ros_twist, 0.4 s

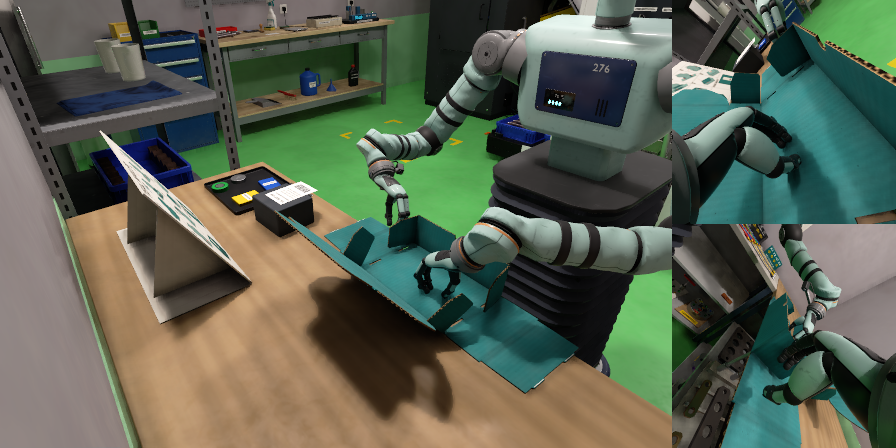R 437 -186 844, 27 25 -93, 18 93 31, 35, tips 13 15 104, 18 64 105, 4 62 105. L 513 20 814, 0 -1 -100, -24 97 -1, 20, tips 14 -25 103, 18 -58 105, 4 -58 105. Base. Camera 1024 427 1355, -48 -71 -52, -81 58 -4

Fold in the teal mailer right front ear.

right_twist: {linear: {x: -0.008, y: 0.130, z: -0.005}, angular: {x: -0.18, y: 0.54, z: 0.41}}
right_gripper: {position: 0.036}
right_thumb: {thumb_x: 0.000, thumb_y: 0.000, thumb_z: 0.000}
right_index: {index_x: 0.000, index_y: 0.000, index_z: 0.000}
right_middle: {middle_x: 0.000, middle_y: 0.000, middle_z: 0.000}
left_twist: {linear: {x: 0.000, y: 0.000, z: 0.000}, angular: {x: 0.00, y: 0.00, z: 0.00}}
left_gripper: {position: 0.043}
left_thumb: {thumb_x: -0.003, thumb_y: 0.011, thumb_z: 0.002}
left_index: {index_x: 0.001, index_y: -0.004, index_z: 0.001}
left_middle: {middle_x: -0.001, middle_y: -0.002, middle_z: 0.001}
cmd_vel: {linear: {x: 0.000, y: 0.000}, angular: {z: 0.000}}
